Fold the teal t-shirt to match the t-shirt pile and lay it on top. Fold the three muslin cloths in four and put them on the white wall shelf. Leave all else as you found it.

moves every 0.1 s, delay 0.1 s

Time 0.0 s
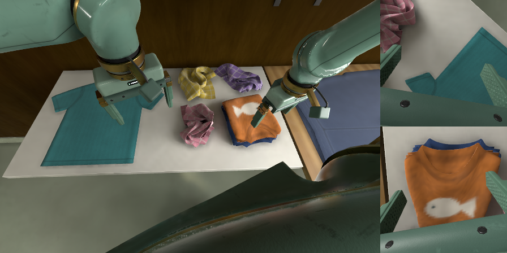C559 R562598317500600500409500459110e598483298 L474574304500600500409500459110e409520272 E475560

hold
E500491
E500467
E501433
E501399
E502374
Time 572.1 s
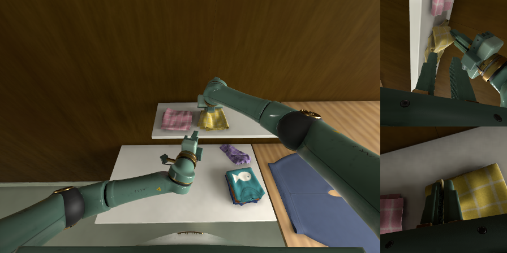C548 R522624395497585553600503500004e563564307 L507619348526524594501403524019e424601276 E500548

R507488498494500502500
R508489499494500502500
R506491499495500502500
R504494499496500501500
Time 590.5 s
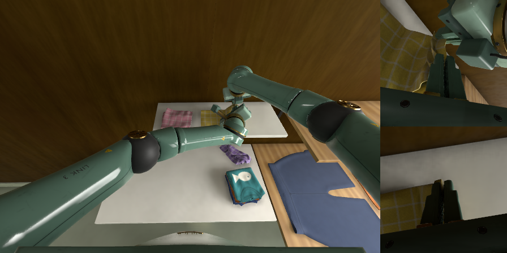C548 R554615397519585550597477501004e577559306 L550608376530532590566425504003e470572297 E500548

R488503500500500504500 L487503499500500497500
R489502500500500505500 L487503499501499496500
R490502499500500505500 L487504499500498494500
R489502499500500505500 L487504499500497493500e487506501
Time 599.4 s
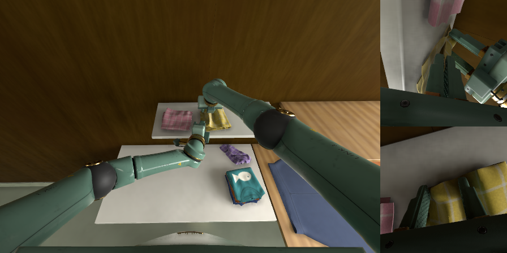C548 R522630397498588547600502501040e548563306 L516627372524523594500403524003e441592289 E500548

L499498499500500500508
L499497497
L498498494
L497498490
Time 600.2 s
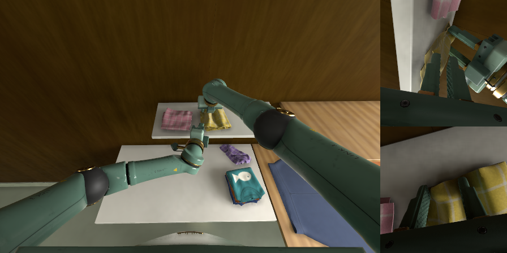C548 R522630397498588547600502501040e548563306 L513625364524524594500403524011e435596286 E500548

L493494478500500500508
L490492478e482504492
L489490477e482503492
L490490479
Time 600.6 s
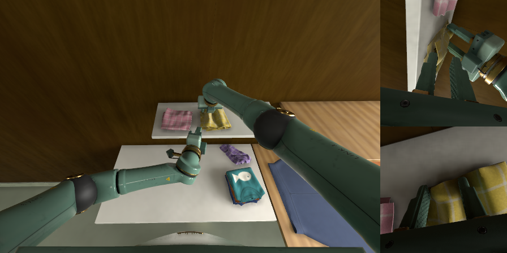C548 R522630397498588547600502501040e548563306 L509621354524524594500403524019e427598282 E500548

L493492484
L496496492
hold
hold
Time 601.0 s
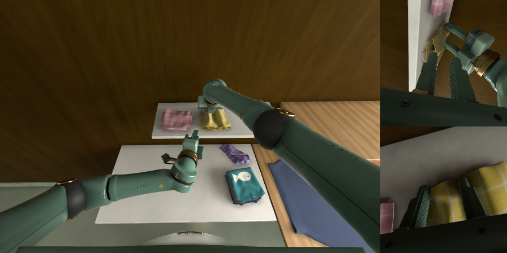C548 R522630397498588547600502501040e548563306 L507619349524523594500403524019e424599280 E500548

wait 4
L500500501
hold
hold
hold
R500501499
R500498499
R500493498
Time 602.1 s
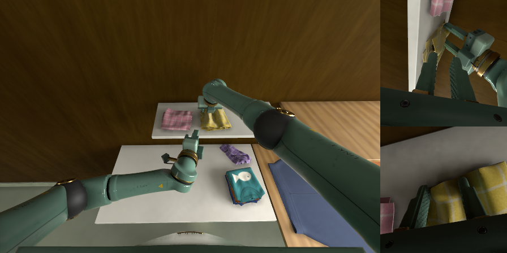C548 R522630397498588547600502501040e550563306 L507619350524523594500403524019e425599280 E500548

R500488497500500501504 L501500500
R501484495
R501483493500500500505
R503481491
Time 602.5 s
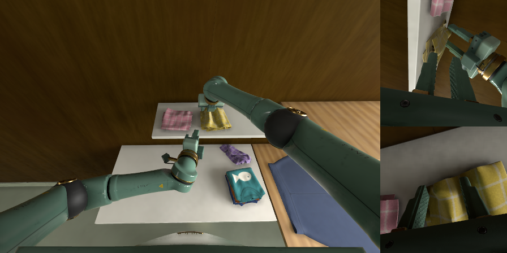C548 R522625395497588547600503501049e558563307 L508619350524524594500403524019e425599280 E500548

R506480489499500500504
R510478486
R512476483500500500505
R514474480
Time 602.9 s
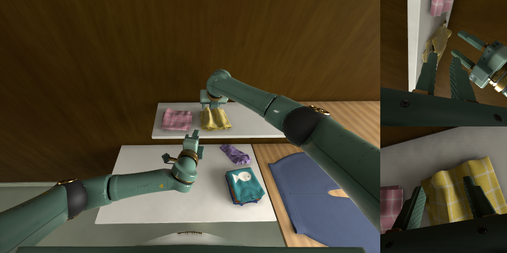C548 R525617391498588547600502501058e572562306 L508619350524524594500403524019e425599280 E500548

R516473479
R514476482499500500500
R510482486
R505490492
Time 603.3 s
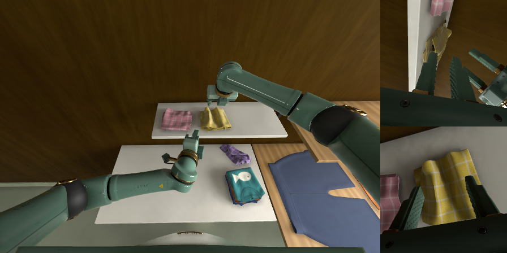C548 R531606383498588547600502501058e583559305 L508619350524524594500403524019e425599280 E500548

R502497497499500500503
hold
hold
hold
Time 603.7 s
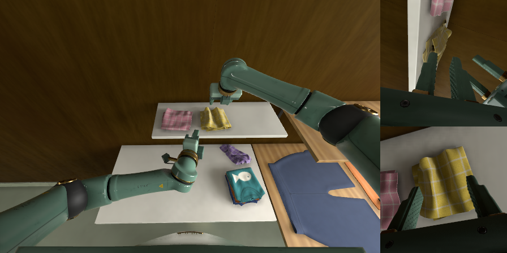C548 R532605382498589546600502501061e584559304 L508619350524524594500403524019e425599280 E500548

hold
R502497491501500500497 L495498495499502499503
R505494482501500500494 L489496491498504499506
R509491471501500499500 L482495485497506499500
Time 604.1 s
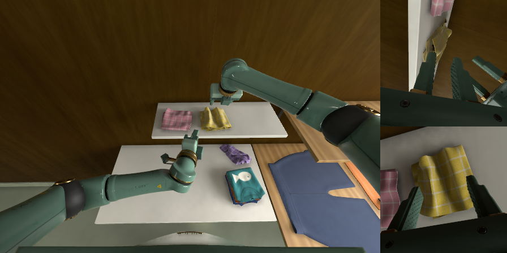C548 R533604378498588547600502501055e588559303 L506619348527525593500403526025e421598279 E500548

R511489464501500499497e530493489 L478493482496507498504
R513490461501500499500 L474492481495508497500
R514491463501500499497 L472491483495508497500
R515494465501500499500 L471491484495508497500e457476494
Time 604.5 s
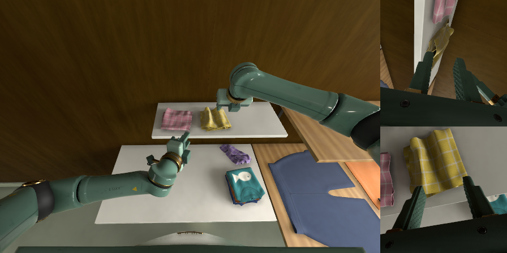C548 R538600364499587550600501501049e600556298 L495615341537529588500405532029e405592277 E500548

R516496466502500499497 L470491485494507498505e459473494
R517497467502500499500 L468490486492505498500e461472491
R517497468502500500497 L466490486491503498500e463471488
R517498470502501500500 L465489487491502498500
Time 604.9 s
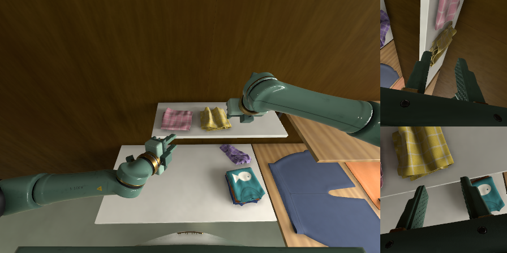C548 R545598351499585553600500501043e611555291 L483611334545537581500409542034e388581273 E500548

R519499471502501500496 L463489488491503499505
R519499472503500500500 L461488489491503499500
R519499474 L461489490491502499500
R516499479502500499500 L467490492492502498500
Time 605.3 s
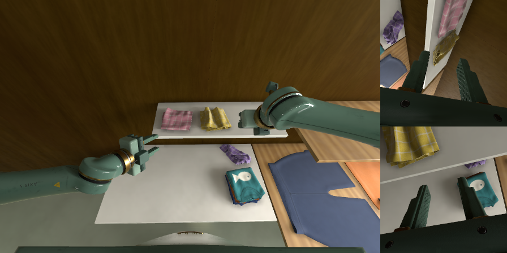C548 R552598339499583556600501500039e620555281 L467607329548546574500415553039e374566264 E500548

R512499486 L475492494494502499500
R506500493501500500500 L487496497
L495499500499500500500
hold
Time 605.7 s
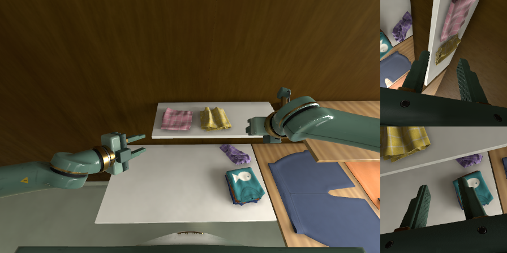C548 R556597336500582558600500500039e623554277 L461605328550550571500418557039e370559260 E500548

hold
hold
R500502499 L500501500
R500505499e500506500 L500505500e500506499
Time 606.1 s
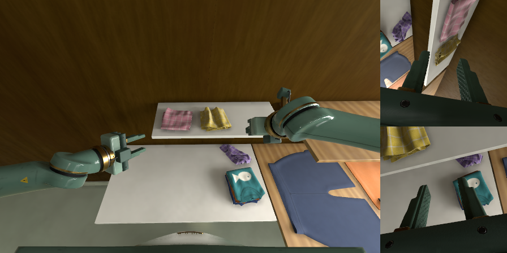C548 R556598336500582558600500500039e623554277 L461605328550550571500418557039e370559260 E500548

R501509500e500511500 L500509500e500512498
R500512500e500514500 L500513499e500517498
R500515500e500517500 L500516499e500519498
R500519500e500520500 L500519499e500523498
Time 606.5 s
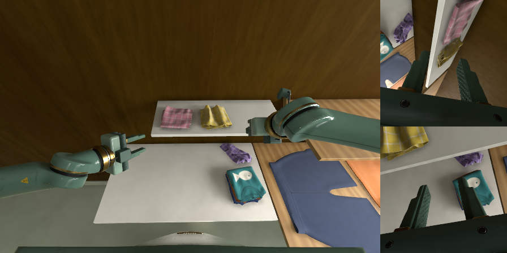C548 R556598335500582558600500500039e623555277 L460605328550550571500418557039e369560259 E500548

R500522500e500524500 L500523500e500526498
R500525500e500526500 L500525500e501528498
R500528500e500527500 L500528500e501529498
R500528499e500526500 L500527500e501528498
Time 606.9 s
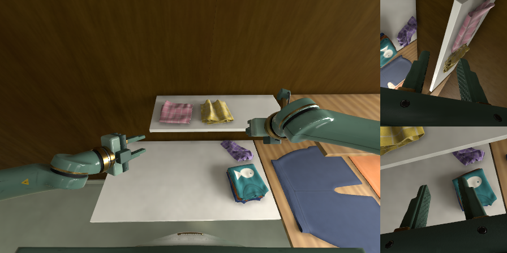C548 R556599335500582558600500500039e623556276 L460607327550550571500418558039e370562257 E500548

R500524499e500524500 L501523500e500525499
R500520500e500522501 L501521499e500523499
R500521500e500522501 L500521499e500523499
R500520500e500521501 L500520500e499522499
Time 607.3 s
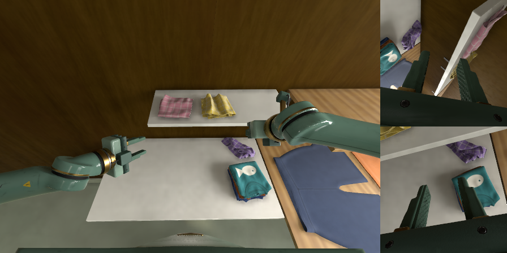C548 R556600335500582558600500500039e623556276 L461607327550550571500418557039e370564256 E500548

R500519500e500520501 L500519500e500521500
R500519500e500520501 L500519500e500521500
R501519499e501521501 L500519499e500521500
R501521499e501522501 L500521499e500523500
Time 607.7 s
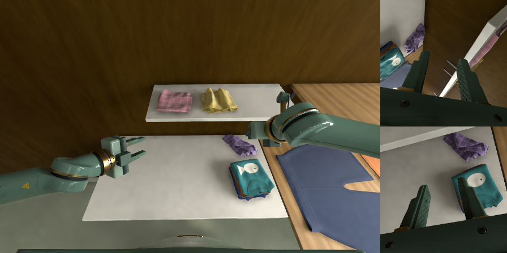C548 R556599334500582558600500500039e623556276 L461607326550550571500418557039e370564255 E500548

R500523500e500523502 L500523500e500524500
R500523500e500523502 L500523500e500524500
R500522500e500524502 L500523500e500524500
R500521500e500524502 L500522500e500524500
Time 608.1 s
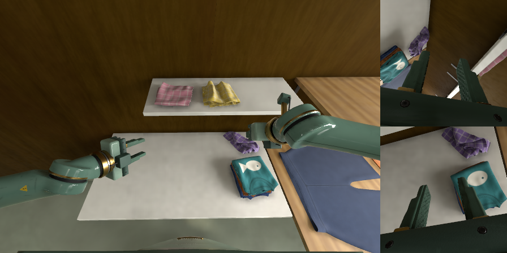C548 R556600332500582558600500500039e624557275 L461607325550550571500418557039e370564254 E500548

R500521499e500523502 L500521500e500523500
R500521499e500522502 L500520499e499522500
R500522500e500523503 L500522499e499523500
R500523500499500500500e500524503 L500523500e500524500
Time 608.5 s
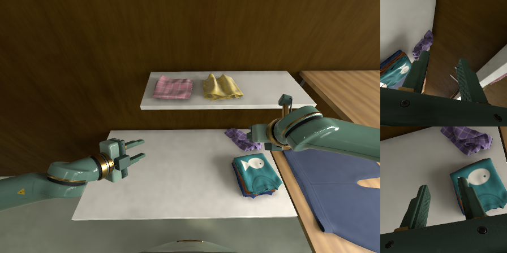C548 R556599331500582558600500500039e624557274 L461607323550550571500418557039e369565253 E500548

R500522500e500523503 L500522500499500500500e500523500
R500521500e501521503 L500520500e499522501
R500521500e501522503 L500521500e499523501
R500522499e501523503 L500522500e499523501
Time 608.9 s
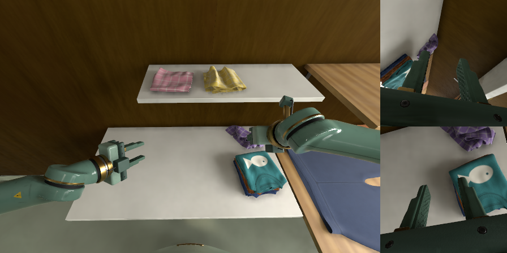C548 R556599329500582557600500500039e624557273 L461607321550550570500419558039e369565251 E500548

R500522499e501524503 L500522500e499523501
R500522500e501524503 L500522500e499524501
R500522500e501524503 L500522499e499524501
R500522500e501524504 L500522499e499524501
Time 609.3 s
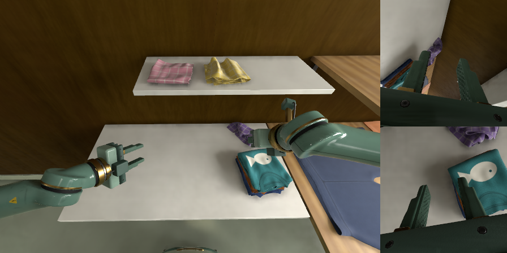C548 R556599326500582557600500500039e625558271 L461607318550550570500419558039e369566249 E500548

R500522500e501525504 L500523500e499524501
R500523500e501525504 L501524500e500525502
R500523499e501524504 L500526501499500500500e500524502
R500522499e501523504 L500526501e500524503
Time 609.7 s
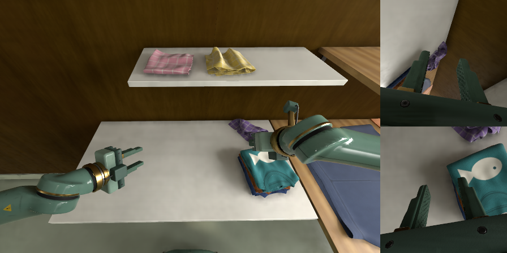C548 R556599323500582557600500500039e625558270 L461607315550551570500419559039e369566246 E500548

R500520500e501523504 L500526501498500500500e500523504
R500519500e501522505 L500524501e499521505
R500518501e501521506 L500520501499500500500e499519505
R500515501499500500500e500516505 L500515500499500500500e499515504
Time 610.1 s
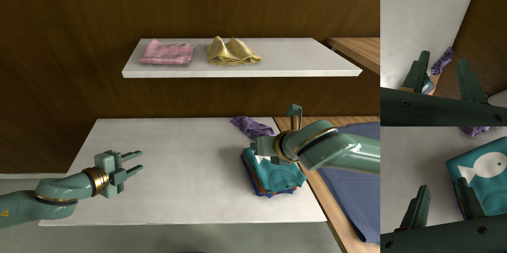C548 R556598319500582557600500500039e626558268 L461608312550552569500420560039e368566244 E500548

R500510501e500510503 L500510500e500509502
hold
R500502499 L500502499
hold
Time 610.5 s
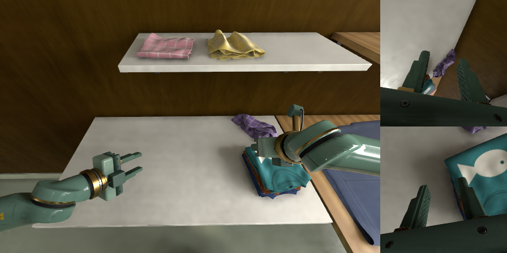C548 R556598319500583556600500500039e626558268 L461608311550552569500421561039e368566244 E500548

hold
hold
R500504508
R501508518501500500500
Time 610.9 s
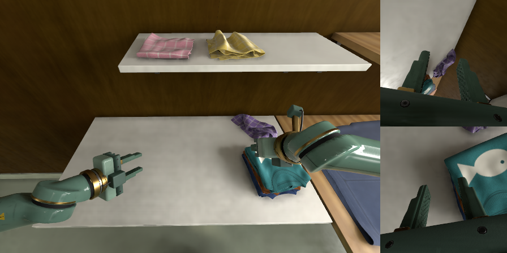C548 R556599320500583556600500500039e625558268 L461608311550553569500421561039e368566244 E500548

R502512530502500500500
R503515538503500500500
R503517541503500500500
R503518540503500500500
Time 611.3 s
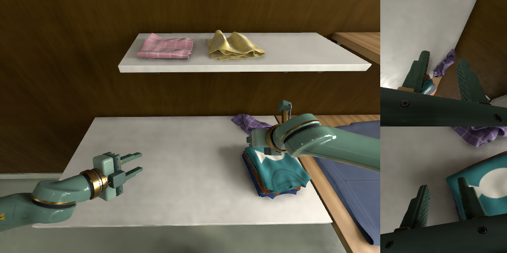C548 R557605334500581558600500500039e622562271 L461608311550553569500421561039e368566244 E500548

R503517540503500500500
R504516539503500500500
R505516539
R505516538
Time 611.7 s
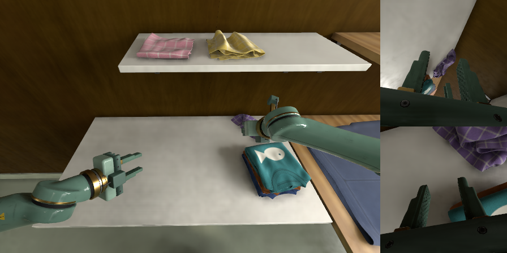C548 R558612351500580561600500500039e617566275 L461608311550553569500421561039e368566244 E500548

R505516538501499500500
R506515538
R507515537
R506515535501500500500
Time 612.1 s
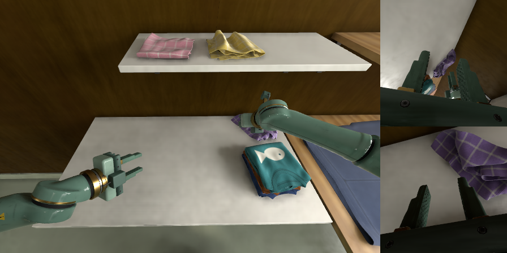C548 R561619366500580561600500500039e611568281 L461608311550553569500421561039e368566244 E500548

R505515532
R505514528
R504514525
R503514521
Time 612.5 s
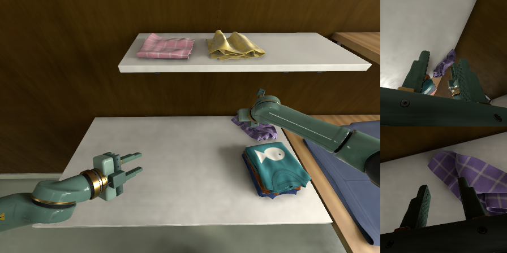C548 R562625378500579561600500500039e603570286 L461608311550553569500421561039e368566244 E500548

R502511516
R502507510
R501503505
hold
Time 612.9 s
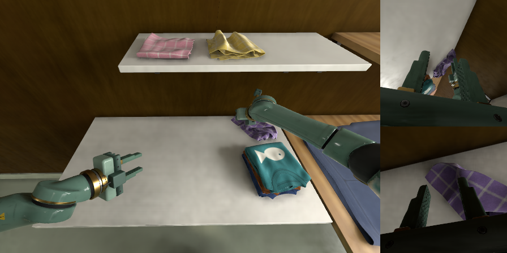C548 R563629383500579561600500500039e599571288 L461608311550553569500421561039e368566244 E500548

hold
hold
R500503502
R500507504500500500497
R499511506499500499500
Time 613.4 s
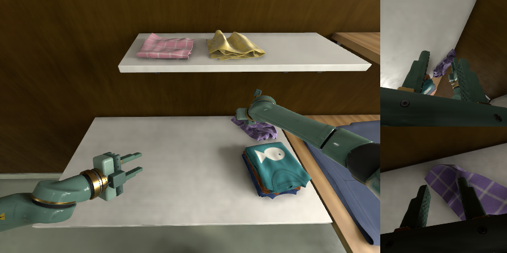C548 R563631384500579561600500500038e598572289 L461608311550553569500421561039e368566244 E500548

R499513506
R500512506499500500500
R501512504499500500500
R500510503
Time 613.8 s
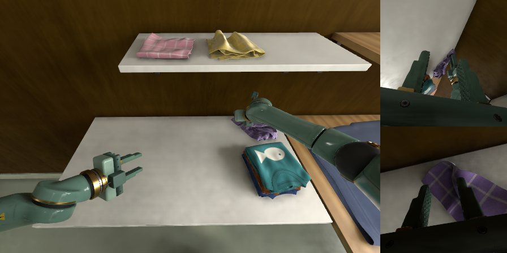C548 R563636387500580560600500500036e593573291 L461608311550553569500421561039e368566244 E500548

R500509502
R500506501
R500504500
hold
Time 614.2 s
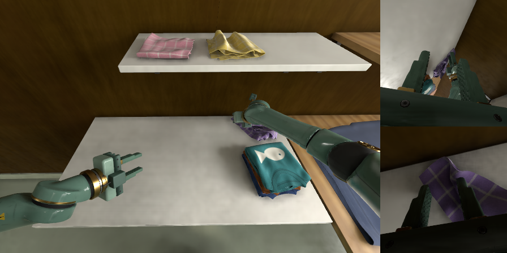C548 R563639388500580560600499500036e591574291 L461608311550553569500421561039e368566244 E500548

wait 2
R500501500
R500502501
R500503501
R500503501
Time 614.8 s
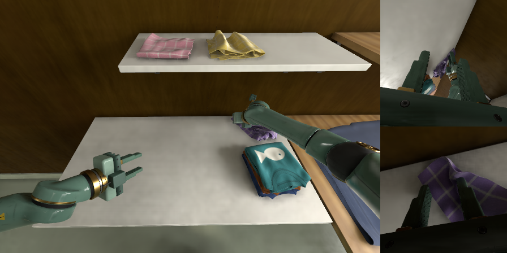C548 R563639388501580560600499500036e591574291 L461608311550553569500421561039e368566244 E500548

R500504501499500500500
hold
R500503500
hold
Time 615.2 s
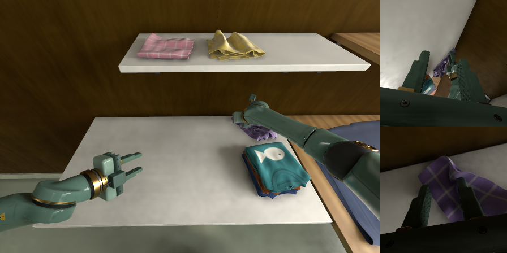C548 R563639389501581559600499500036e590574292 L461608311550553569500421561039e368566244 E500548

hold
hold
R500504500500500500500
R500504500499500498500
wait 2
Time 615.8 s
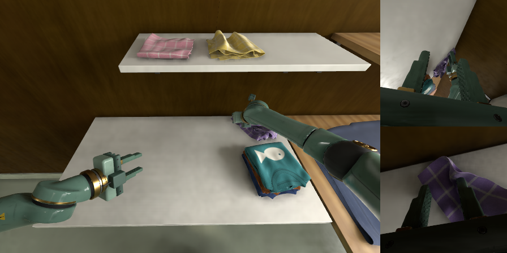C548 R563639389502581559600497500036e589574292 L461608311550552569500421561039e368566244 E500548

hold
R500504499500500499494
hold
hold
R501505500499500500500
